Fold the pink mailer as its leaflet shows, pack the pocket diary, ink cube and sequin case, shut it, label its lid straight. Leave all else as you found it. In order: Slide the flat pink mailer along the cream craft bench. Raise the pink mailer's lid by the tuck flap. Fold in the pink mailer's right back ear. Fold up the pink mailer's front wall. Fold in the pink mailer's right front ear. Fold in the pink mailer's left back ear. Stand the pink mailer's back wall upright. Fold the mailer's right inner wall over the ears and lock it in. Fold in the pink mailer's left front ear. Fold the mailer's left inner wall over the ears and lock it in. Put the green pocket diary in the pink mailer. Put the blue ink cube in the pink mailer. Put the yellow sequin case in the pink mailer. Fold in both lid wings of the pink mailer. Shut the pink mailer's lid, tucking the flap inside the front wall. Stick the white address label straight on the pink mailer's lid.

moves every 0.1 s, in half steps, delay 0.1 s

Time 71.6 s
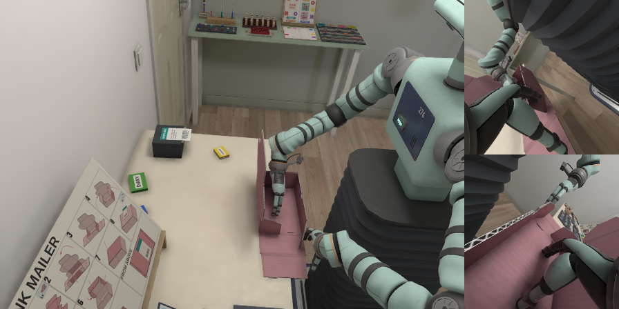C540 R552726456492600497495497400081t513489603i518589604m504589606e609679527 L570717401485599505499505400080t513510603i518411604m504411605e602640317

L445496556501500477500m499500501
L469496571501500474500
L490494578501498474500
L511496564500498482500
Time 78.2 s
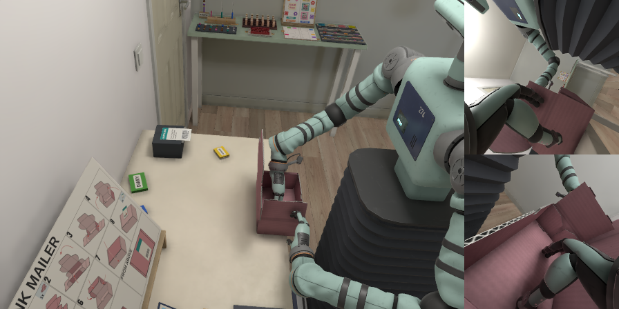C540 R552726456492600498495498400081t513490603i518589604m504589605e609679527 L558708416481564574480571433060t513497605i518425606m503423605e623677338

Rm500497501 L482498553505500478500m500501500
Rm500498501 L483500546501500483500i500497500
Rt502504501 L490500528498500490500i500498500
hold
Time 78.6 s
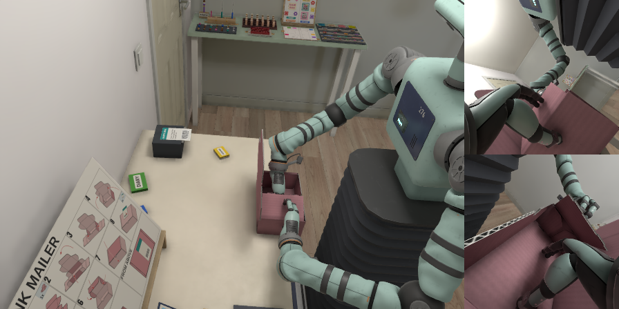C540 R552726456492600498495497400081t513491603i518589604m504589606e609679527 L555708427493564577490576436061t513498605i518423605m503424605e614679346

Rm500499501 L499500502
Lt499500500
hold
Lm501500500
Rm500500501
hold
Lt499499500i499500499
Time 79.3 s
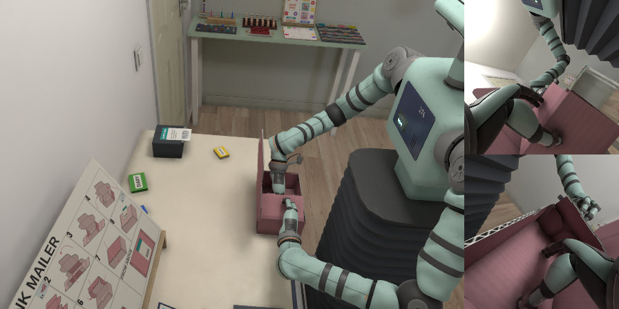C540 R552726456492600498495497400081t513491603i518589604m503589606e609679527 L555708427493564577490576436062t513498605i518423605m504424605e614679346

L502500501500500500500
hold
Rm500501500
Li500501501
hold
Rt503504501
Li501501500m500500501
Rm500501500
Rm500502500
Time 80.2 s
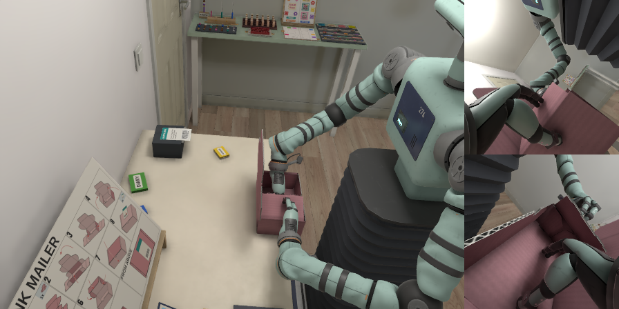C540 R552726456492600498495498400081t513491603i518589604m504589605e609679527 L555708427493564577491576436062t513498604i518423605m504423605e614679346

Lt499498500m499500500
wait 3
Lt500498500
Lm500501500
Rm500502501
Rm500503501
hold
hold
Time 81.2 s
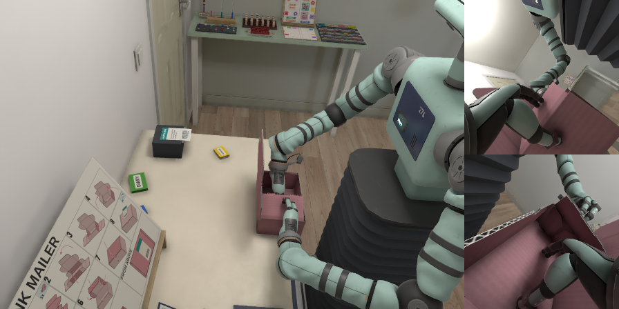C540 R552726456492600498495498400081t513491603i518589604m504589605e609679527 L555708427493564577491576436062t513498604i518423605m503423606e614679346

Rm500503500 Lm501501499
Li500501501
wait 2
Lm500499501
Lt500498501i500501500
hold
Rm500504499
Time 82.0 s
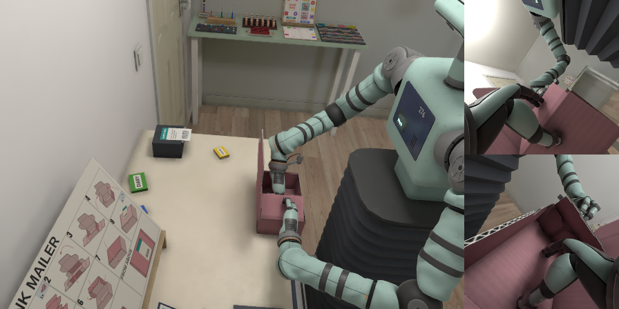C540 R552726456492600498495498400081t513491603i518589604m504589606e609679527 L555708427493564577491576436062t513498605i518424606m504423605e614679346

Lt500497501i500499500
L499500502t500492500i500502500m500502500
Lt500493500
hold
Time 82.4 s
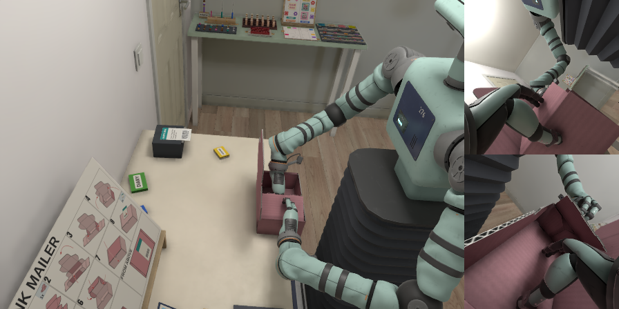C540 R552726456492600499495498400081t513491603i518589604m504591605e609679527 L555708427493564577491576436061t513497605i518423606m504423606e614679346

Rm500501500
hold
Rm499500501
hold
hold
Rm500499501
hold
hold
Rm500498501
hold
hold
hold
Rm500497501
hold
hold
hold
Rm500496501
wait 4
Rm500495502
hold
hold
hold
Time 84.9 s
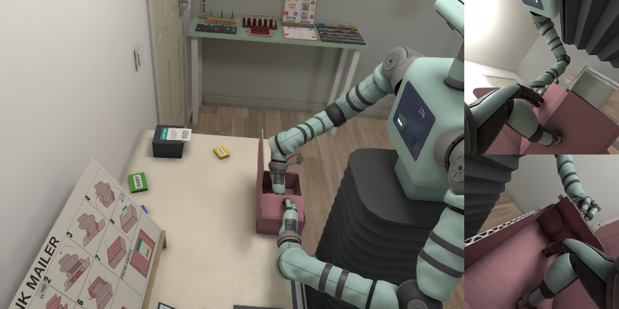C540 R552726456492600498495498400081t513490603i518589604m503590605e609679527 L555708427493564577491576436060t513497605i518424606m504424606e614679346

hold
Rm500494501
hold
hold
hold
hold
Rm500494501
hold
hold
Rm500493501
hold
hold
hold
Rt502505501
hold
Rm500493502
hold
hold
Rm500492502
hold
Rm501492502
hold
hold
hold
hold
Rm500491501
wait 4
L494504508477500499500e475480479
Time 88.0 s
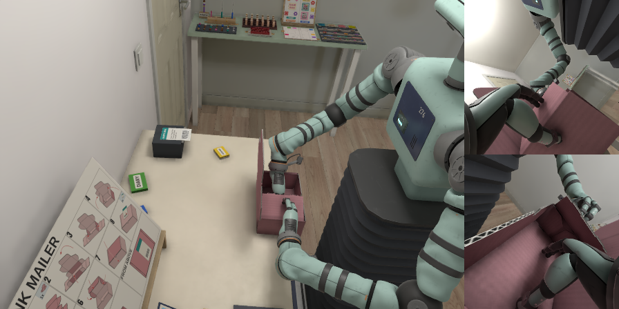C540 R552726456492600498495498400081t513490602i518589604m503590605e609679527 L555708427493564577491576436060t513497605i518424606m504424606e614679346

L487510513453502497500e450460466
L487512513445500501500
Rm501492502 L490516512445496503500
Rt503504500 L494518510446494505500t498495500i499504500m500503500
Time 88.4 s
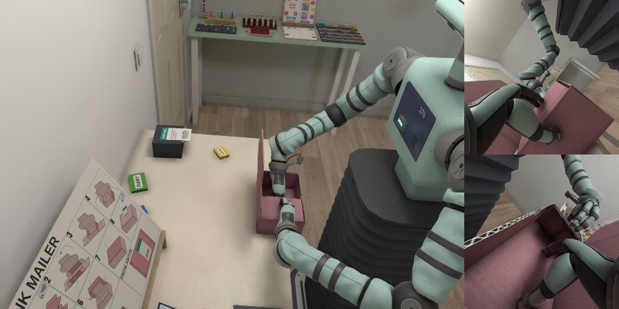C540 R552726456492600498495498400081t513490602i518589604m503588605e609679527 L553711428494585552491552415056t514493605i518424606m504425605e602670339

L494520508450494510500m500504500
Rm500495501 L492522504460494516500t500496500i499504500
Rm500495501 L489528501469494518500
L484532497476496516500
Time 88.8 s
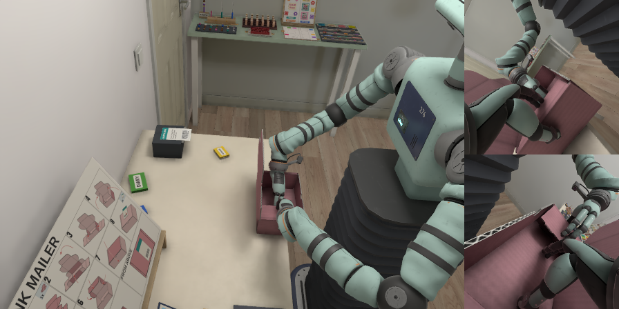C540 R552726456492600498495497400081t512492602i518589604m503588606e609679527 L552714429485596525492524403054t514492605i518425605m504425605e595664338

Rt504503501m501496501 L483520496486496514500t499495499i500505500m499504500
L487514494490496512500i500505500
L490512494491498511500t500496499i500506500m500504499
Rm500497501 L490510494494498510500t500496500i499506500m500505500
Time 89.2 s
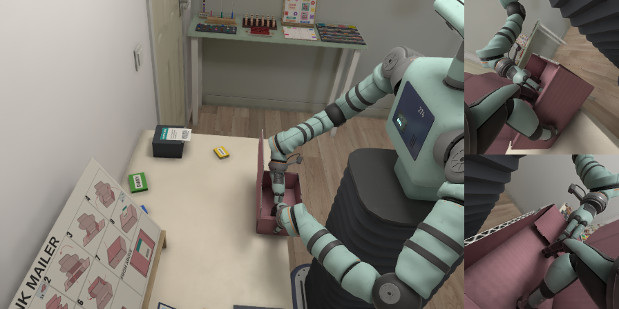C540 R552726456492600498495497400081t513491602i518589604m504587605e609679527 L548719428474596512493511401044t513486604i518428605m503430605e594665340

Rm500498501 L490508494495498509500t500496500i499506500m500504500
L490506494496500507500i500506500m500504500
L493502496499500504500t500496499i500506499m500504499
Rt503503501m499499501 L497500497i500506499m500504499
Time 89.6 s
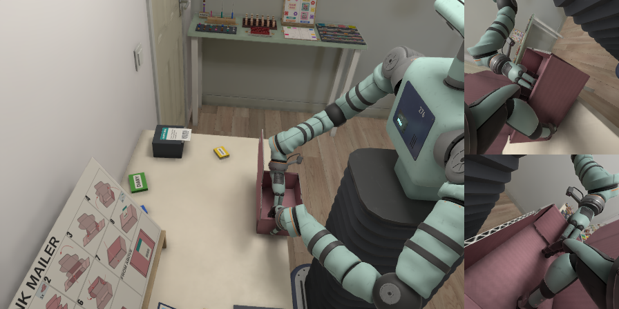C540 R552726456492600498495497400081t513491602i518589604m504588606e609679527 L546721427468594509493507400036t513482604i518433606m504434605e595666341

Lt500496499i499506499m500504499
Lt500496500i499506500m500504500
R500498500500500500500m499500500 L500498500t500495500i499507500m500504500
Lt500494499i500507499m500504500
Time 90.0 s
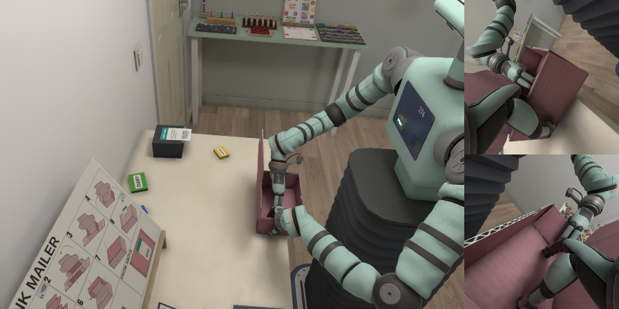C540 R552726456492600498496497400081t513491602i518589604m504588606e609679527 L546722427467594509493507400028t513478603i518436605m504438605e595666341

Rt503502500m500501500 Lt501491498i500508498m500505499
Rm500502500 Lt501490497i500507498m500505499
Rt501502500 Lt501489497i500507499
Rt500502500 Lt502488497i500506499m500504499
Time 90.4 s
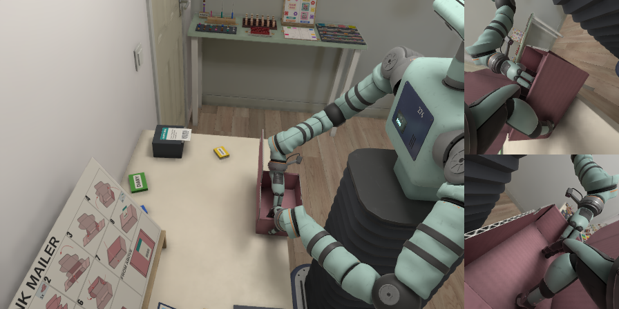C540 R552726456492600498496498400081t516492603i518589604m503588606e609679527 L545722426467594509494507400022t513477603i518441604m504442604e595666341

Rt499502500m500501499 Lt502487496i500507499
R504506501m500501499 Lt502485496i499508498m500504499
R506512502498502499500t499502500 L500498500t502484495i499509498m500505499
R506514502t499502500 L498498499500500503500t502483495i499510498
